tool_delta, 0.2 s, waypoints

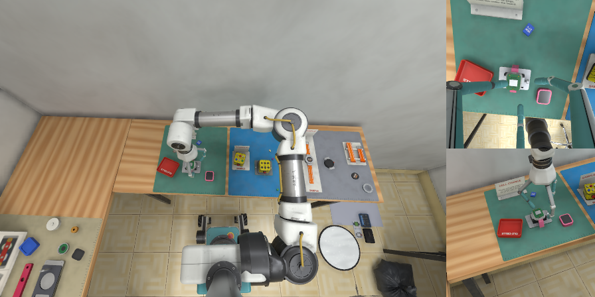R -145 846 285, 1 100 0, 90 -1 -44, 68, tips 0 -37 188, 36 21 197, -37 21 197. Camera 913, 0 92 40, 100 0 0

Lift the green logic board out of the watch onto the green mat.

R500483504501500509480t500512480i490495474m510494474
